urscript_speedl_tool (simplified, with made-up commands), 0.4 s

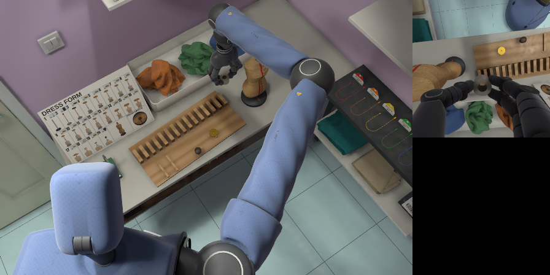R 4 1392 987, 0 100 0, -92 0 -40, 26, tips 0 -25 176, 15 24 177, -15 24 177. Base. Camera 1668, -5 89 45, 100 5 0

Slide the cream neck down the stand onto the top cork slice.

speedl(in_tool([-0.072, -0.175, -0.188, 0.01, 0.00, -0.53]), a=5)
rq_move(236)
set_thumb([0.000, 0.000, 0.000])
set_index([0.000, 0.000, 0.000])
set_middle([0.000, 0.000, 0.000])
set_base([0.000, 0.000, 0.000])
